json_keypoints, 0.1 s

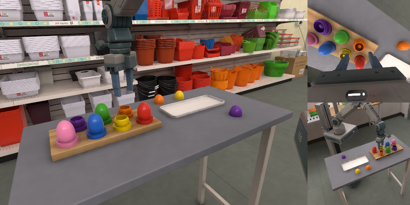R 664 -59 123, 0 0 -100, 0 -100 0, 59. Base. Camera 291 424 304, 44 -82 -36, -89 -46 -4
{"arm": {"points": [664.0, -58.9, 242.7, 664.1, -19.5, 122.6, 664.2, -99.0, 122.8]}, "base": [0.0, 0.0, 0.000]}

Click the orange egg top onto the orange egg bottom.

{"arm": {"points": [659.5, -115.1, 242.6, 659.7, -75.9, 122.4, 659.8, -155.4, 122.8]}}
